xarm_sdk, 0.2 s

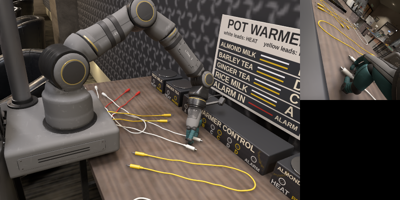R 439 -102 817, 6 -9 -99, -83 -56 0, 14, tips 14 21 90, 14 58 91, 5 37 62. Base. Camera -15 -623 1301, 42 79 -45, 89 -45 5
arm.set_servo_cartesian([439.4, -102.0, 817.0, 179.9, -5.8, -55.8])
arm.set_gripper_position(143)
arm.move_thumb(13.9, 21.0, 90.2)
arm.move_index(14.2, 57.9, 91.1)
arm.move_middle(5.4, 36.5, 62.2)
base.move(0.0, 0.0, 0.0)

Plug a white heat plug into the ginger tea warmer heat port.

arm.set_servo_cartesian([440.3, -101.1, 817.5, 179.9, -5.8, -56.0])
arm.set_gripper_position(159)
arm.move_thumb(13.9, 20.0, 91.0)
arm.move_index(13.5, 58.0, 91.6)
arm.move_middle(5.7, 36.5, 62.3)
base.move(0.1, 0.1, 0.0)
